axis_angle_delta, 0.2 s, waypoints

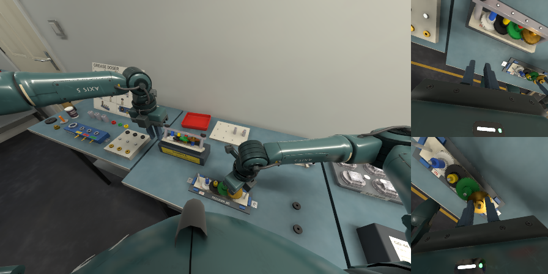R 327 -128 65, 7 4 -100, 56 -83 0, 25. L 497 154 182, 0 0 -100, -30 -95 0, 21. Base. Camera 111 -6 543, 71 -5 -70, -7 -100 0

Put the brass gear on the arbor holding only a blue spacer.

right position: 0.0 0.0 0.9; gripper: 2.7
left position: 0.0 0.0 0.0
base: 0.0 0.0 0.0
